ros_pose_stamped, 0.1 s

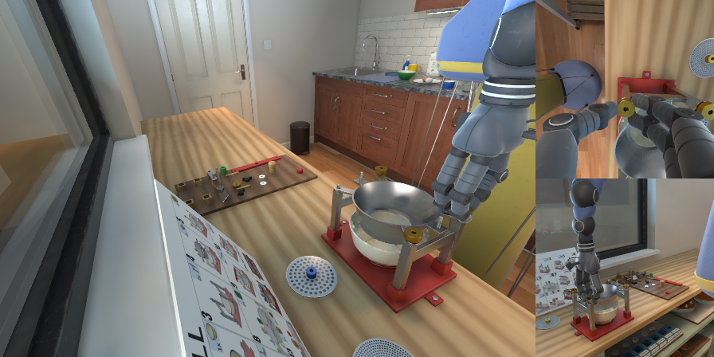R 558 129 174, 0 0 -100, 99 -14 0, 16, tips 0 -21 176, 15 19 177, -15 15 176. Base. Camera 1030 261 455, -44 -75 -49, -84 54 -6
pose: {position: {x: 0.5583, y: 0.1294, z: 0.1744}, orientation: {x: 0.756, y: 0.654, z: -0.002, w: 0.001}}
gripper: {position: 0.0156}
thumb: {thumb_x: 0.0000, thumb_y: -0.0208, thumb_z: 0.1759}
index: {index_x: 0.0152, index_y: 0.0191, index_z: 0.1774}
middle: {middle_x: -0.0152, middle_y: 0.0155, middle_z: 0.1764}
base: {forward: 0.0000, left: 0.0000, turn_left: 0.000}

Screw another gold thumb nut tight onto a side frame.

pose: {position: {x: 0.5596, y: 0.1311, z: 0.1746}, orientation: {x: 0.884, y: 0.467, z: -0.002, w: 0.000}}
gripper: {position: 0.0006}
thumb: {thumb_x: 0.0000, thumb_y: -0.0108, thumb_z: 0.1729}
index: {index_x: 0.0152, index_y: 0.0111, index_z: 0.1754}
middle: {middle_x: -0.0152, middle_y: 0.0118, middle_z: 0.1756}
